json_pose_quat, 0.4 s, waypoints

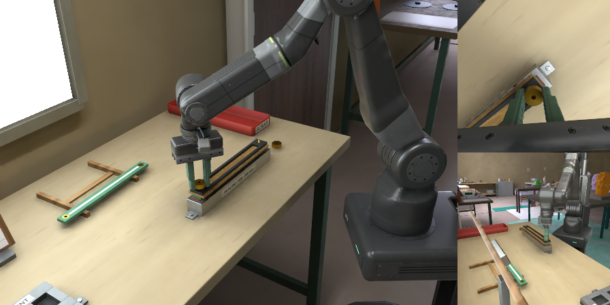R 548 -1 78, 0 0 -100, 94 35 0, 25. Base. Camera 458 975 705, 2 -87 -49, -100 0 -3
{"arm": {"position": [0.548, -0.001, 0.078], "rotation": [0.001, 0.572, 0.820, 0.001], "gripper": 0.025}, "base": [0.000, 0.000, 0.000]}

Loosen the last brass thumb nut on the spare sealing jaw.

{"arm": {"position": [0.548, 0.000, 0.078], "rotation": [0.003, 0.158, 0.987, 0.000], "gripper": 0.000}}
